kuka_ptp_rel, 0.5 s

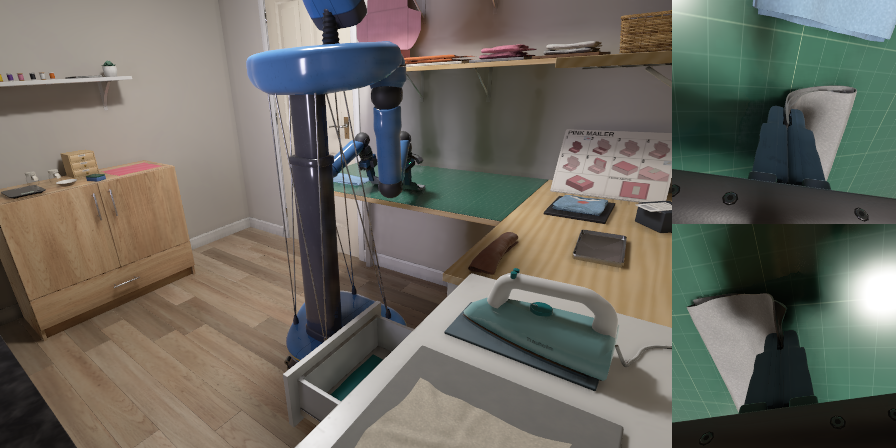R joints -23 3 121 -5 -110 -72, 448 -80 855, 24 1 -97, -97 -5 -24, 3. L joints -15 -4 126 -6 -103 -75, 444 138 848, 34 1 -94, 94 2 34, 5. Torso joints 624. Base. Camera -1177 -1094 1380, 68 64 -36, 66 -75 -6

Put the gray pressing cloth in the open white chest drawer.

R: PTP_REL {A1 -0.27, A2 -0.32, A3 0.97, A4 -0.43, A5 0.63, A6 0.36}
R: GRIP(0.0)
L: PTP_REL {A1 0.37, A2 2.13, A3 0.32, A4 0.42, A5 -3.75, A6 -0.53}
L: GRIP(6.6)
